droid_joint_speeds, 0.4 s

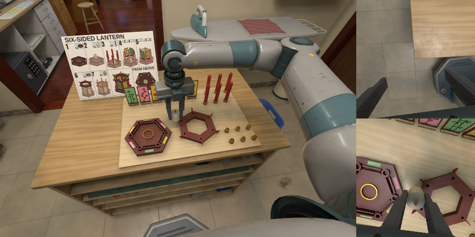R joints 85 32 -87 113 -94 92 -99, 540 -112 90, 0 -1 -100, 0 -100 1, 35. L joints -10 113 14 127 110 -79 40, 409 443 228, 0 0 -100, 0 -100 0, 128. Torso joints 660. Base. Head -14 50. Camera 129 -18 580, 62 -16 -77, -25 -97 0

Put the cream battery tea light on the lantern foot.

[-0.02, -0.47, -0.06, -0.15, -0.04, -0.02, 0.33, 0.80, 0.00, 0.01, 0.00, 0.00, 0.01, 0.00, 0.00, 0.00, -0.003, 0.000, 0.000, 0.000, 0.00, 0.00]
